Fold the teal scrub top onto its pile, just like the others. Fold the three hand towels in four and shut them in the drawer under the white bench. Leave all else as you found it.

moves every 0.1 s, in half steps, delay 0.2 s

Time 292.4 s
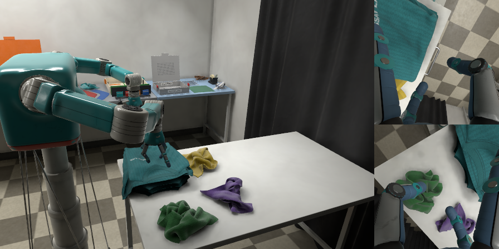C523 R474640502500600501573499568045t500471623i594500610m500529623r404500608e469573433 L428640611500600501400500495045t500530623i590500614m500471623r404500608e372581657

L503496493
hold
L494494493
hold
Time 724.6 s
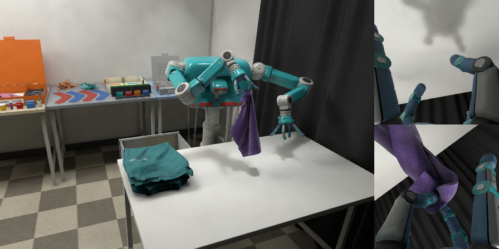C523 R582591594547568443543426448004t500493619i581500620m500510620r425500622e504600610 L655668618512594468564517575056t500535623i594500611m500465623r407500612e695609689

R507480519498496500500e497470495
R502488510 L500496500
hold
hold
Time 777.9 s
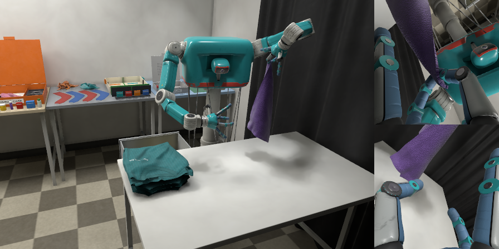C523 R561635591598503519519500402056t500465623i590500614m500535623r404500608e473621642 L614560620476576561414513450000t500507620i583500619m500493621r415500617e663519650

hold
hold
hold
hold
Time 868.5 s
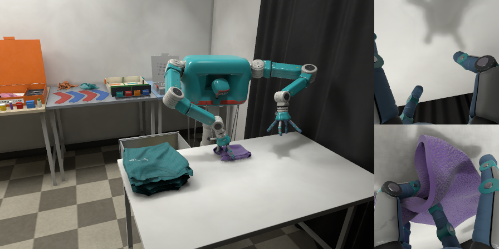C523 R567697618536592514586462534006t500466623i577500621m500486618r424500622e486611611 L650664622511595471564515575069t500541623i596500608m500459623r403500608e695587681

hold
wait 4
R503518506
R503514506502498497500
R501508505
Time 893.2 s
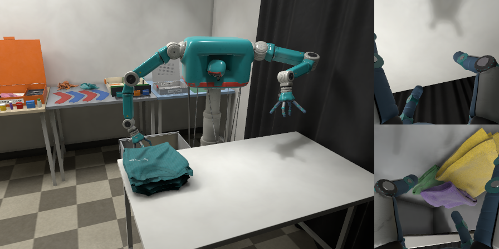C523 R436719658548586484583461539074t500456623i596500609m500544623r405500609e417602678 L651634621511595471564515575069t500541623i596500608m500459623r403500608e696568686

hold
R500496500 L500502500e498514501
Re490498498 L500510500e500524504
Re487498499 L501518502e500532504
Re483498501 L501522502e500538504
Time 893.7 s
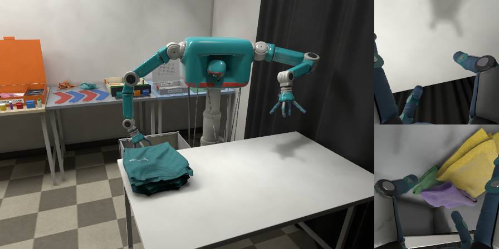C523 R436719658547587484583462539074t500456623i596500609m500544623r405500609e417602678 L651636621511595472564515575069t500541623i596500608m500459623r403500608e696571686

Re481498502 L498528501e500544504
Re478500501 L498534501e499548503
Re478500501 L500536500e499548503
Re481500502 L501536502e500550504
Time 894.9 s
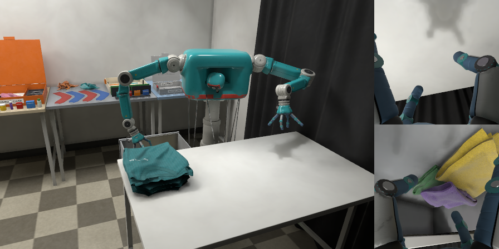C523 R436719658547587484583462540074t500456623i596500609m500544623r405500609e408602679 L651654621511595471564515575069t500541623i596500608m500459623r403500608e695596688

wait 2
Rt500501500m500499500r499500499
R504500498502500499500t500505500m500495500
R508502494506500498500
R513504490509498496500t500505500m500495500
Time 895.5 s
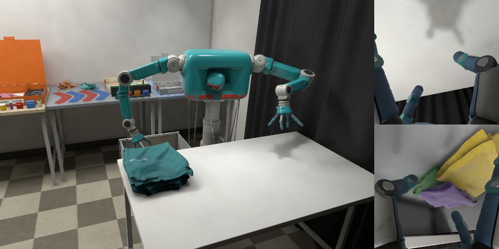C523 R436719658548587484583461539074t500456623i596500609m500544623r405500610e408602678 L651654621511595471564515575069t500541623i596500608m500459623r403500608e695596688

R516506487511496495500m500496500
R520508487513496494500t500510498i499500501m500486497r501500500
R522510486517496493500t500504499i500500499m500496499r499500499
R524510485517494493500t500499500m500501500r497500497
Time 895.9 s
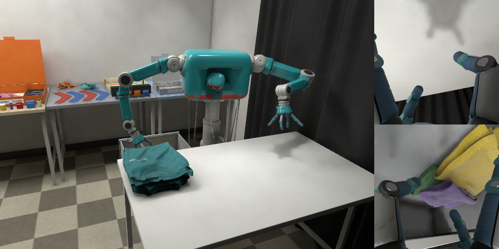C523 R439721655551586492581455537059t500463623i596500609m500536623r406500610e410604671 L651654621511595471564515575069t500541623i596500608m500459623r403500608e695596688

R523512483517494493500t500496501r497500497
R522512486518494492500m500504501r497500497
R524514490518494492500i502500498r497500497
R523516492515496495500i502500498
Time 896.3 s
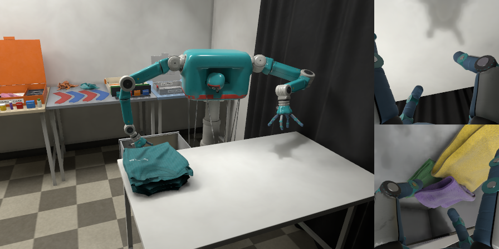C523 R445724652556583505577446534059t500463623i593500611m500536623r407500611e415609662 L651654621511595471564515575069t500541623i596500608m500459623r403500608e695596688

R523516492512496497500i502500498
R524516494511496500500i502500498
R524518494511496500500i502500498
R522516495509496500500i502500498
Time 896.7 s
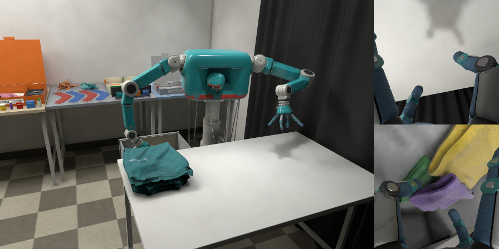C523 R449727651558580514574441531060t500463623i592500612m500537623r407500611e420614656 L651654621511595472564515575069t500541623i596500608m500459623r403500608e695596688

R519514498508498499500
R513510499506498499500
R509506500
R503502501
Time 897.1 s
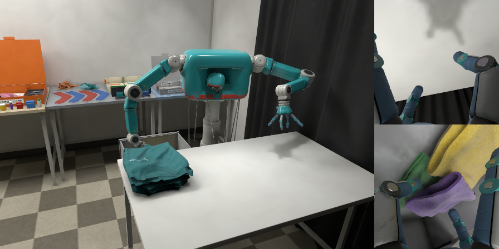C523 R454731650558579521573438528060t500463623i590500614m500537623r407500611e425618652 L651654621511595472564515575069t500541623i596500608m500459623r403500608e695596688

R501500502
hold
hold
R501500502
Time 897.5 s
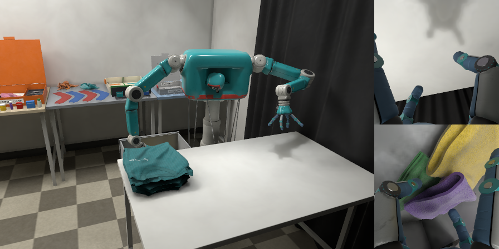C523 R454732650558579521574438528060t500463623i590500614m500537623r407500611e425619652 L651654621511595472564515575069t500541623i596500608m500459623r403500608e695596688

R502502504
R505502507
R506504508
R508504509
R510504509
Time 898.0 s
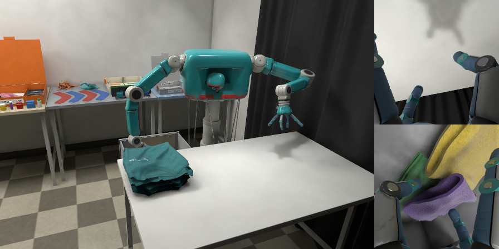C523 R455733651558579521574438528060t500463623i590500614m500537623r407500611e426620653 L651654621511595472564515575069t500541623i596500608m500459623r403500608e695596688

R514502507
R514502507
R514500507
R514500507
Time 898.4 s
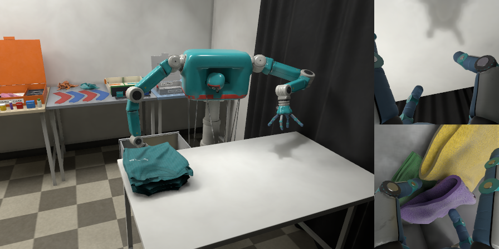C523 R458734652558579521574439528060t500463623i590500614m500537623r407500611e426620653 L651654621511595472564515575069t500541623i596500608m500459623r403500608e695596688

R514498507
R516498506
R516498506
R515498504
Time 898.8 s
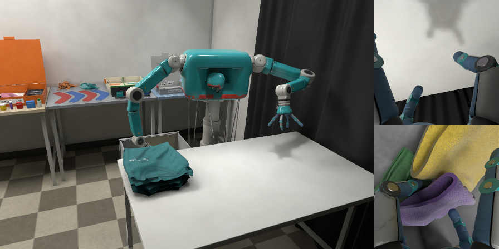C523 R461734654558579521574438528060t500463623i590500614m500537623r407500611e426621653 L651654621511595472564515575069t500541623i596500608m500459623r403500608e695596688

R513494505
R513492505
R511490504
R510486502
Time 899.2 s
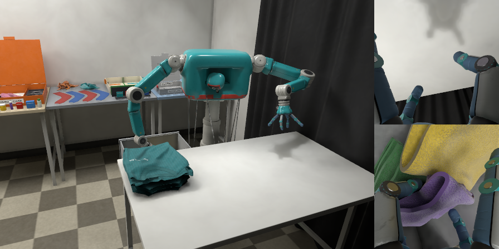C523 R464734655558579521574439528060t500463623i590500614m500537623r407500611e426620652 L651654621511595472564515575069t500541623i596500608m500459623r403500608e695596688

R507484501
R506484499
R506482499
R504482500
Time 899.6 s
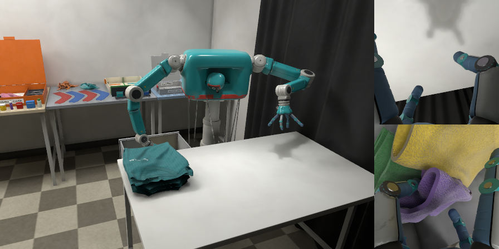C523 R466731655558579521574438528060t500463623i590500614m500537623r407500611e425618651 L651654621511595472564515575069t500541623i596500608m500459623r403500608e695596688

R504484500
R504486500
R503490501
R500492500
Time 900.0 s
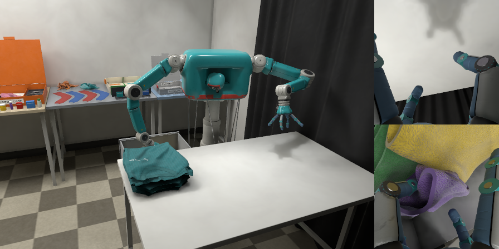C523 R467728655558579521574439528060t500463623i590500614m500537623r407500611e424615650 L651654621511595472564515575069t500541623i596500608m500459623r403500608e695596688

hold
hold
hold
R500498500502500499500t500501500i506500495r497500497
R497500499t500506499m500492499r498500498
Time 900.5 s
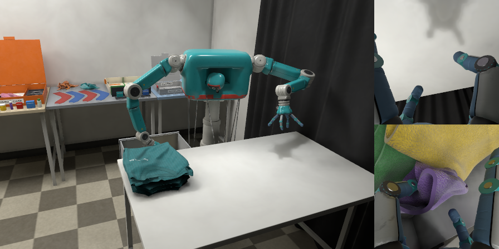C523 R467727655558579522574438528060t500463623i590500614m500537623r407500611e424614650 L651654621511595472564515575069t500541623i596500608m500459623r403500608e695596688

R496500500501500497500t500504500i506500495m500497500r497500497
R496500500t500505500m500496500
R496500500501500497500t500504500m500496500
R496500500501500497500t500505500
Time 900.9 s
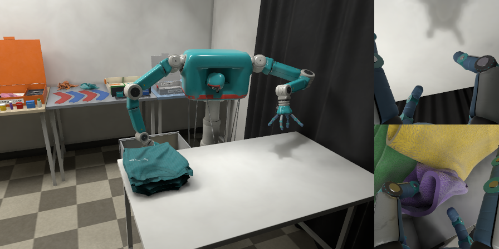C523 R466728654559578522573437528052t500467623i596500609m500533623r407500612e424615650 L651654621511595472564515575069t500541623i596500608m500459623r403500608e695596688

R496500500501500497500t500505500m500496500
R496500500501500497500t500505500m500496500
R497500499501500497500t500505500m500496501
R497502499t500505500m500496500
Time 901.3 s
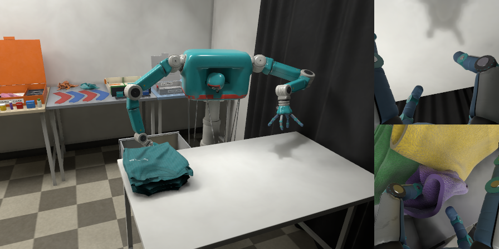C523 R465728654560576523571436527042t500473623i596500609m500528623r407500612e424616651 L651654621511595472564515575069t500541623i596500608m500459623r403500608e695596688

R496502500501500497500t500505500m500496500
R496500500t500505500m500495500
R495500498501500497500t500505500m500495500
Rt500505500m500496500
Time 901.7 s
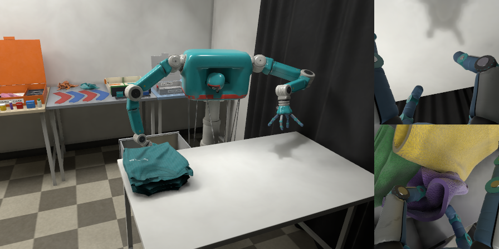C523 R464729654562575524570434527032t500479623i596500609m500524623r407500612e425617651 L651654621511595472564515575069t500541623i596500608m500459623r403500608e695596688

R497500499499500498500t500504500m500495500
R496500500501500497500t500505500m500495500
R496502500501500497500t500505500m500495500
R496502500501500497500t500505500m500495500
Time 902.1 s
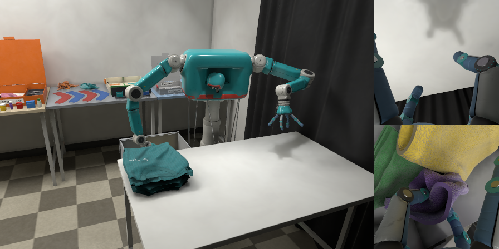C523 R464729653563574524569433526021t500484623i596500609m500519623r407500612e425618652 L651654621511595472564515575069t500541623i596500608m500459623r403500608e695596688

R496500500501500497500t500504500m500495500
R496500500501500497500t500505500m500494500
Rt500506500m500494500
R500500500499500498500t500506499m500493499
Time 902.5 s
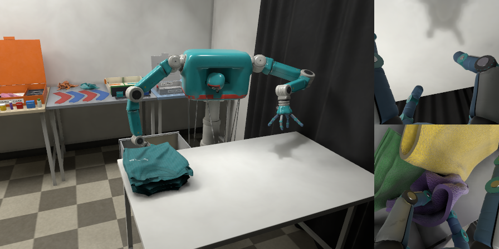C523 R463730653564573525568431526013t500489624i596500609m500515624r407500612e426620652 L651654621511595472564515575069t500541623i596500608m500459623r403500608e695596688

R500498500t500507499m500492499
Rm500491498
Rt500513493i499500501m500482490r498500498
Rt500523485i497500503m500469479r500500499
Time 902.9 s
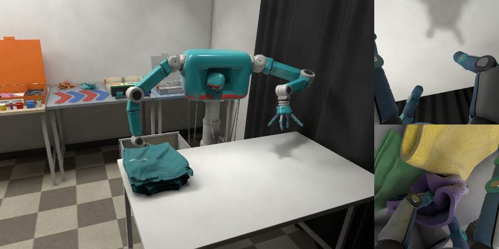C523 R463730653565572524567431526009t500491626i596500609m500513626r407500612e426620653 L651654621511595472564515575069t500541623i596500608m500459623r403500608e695596688

Rt500529478i494500505m500461468r503500502
Ri493500505r504500503
Ri494500505r503500503
Ri495500504r502500501
Ri494500504
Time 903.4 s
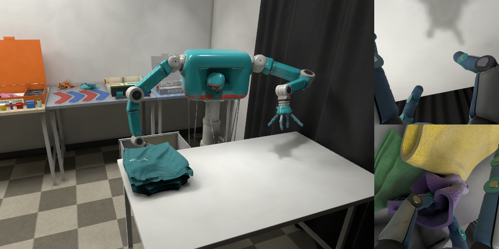C523 R463730653565572524567431526005t500493624i590500614m500512625r413500616e426620653 L651654621511595472564515575069t500541623i596500608m500459623r403500608e695596688

R502494499i495500503r502500501
R503490501r505500503
R505484502499500503500i496500502r506500503
R507480501i495500503
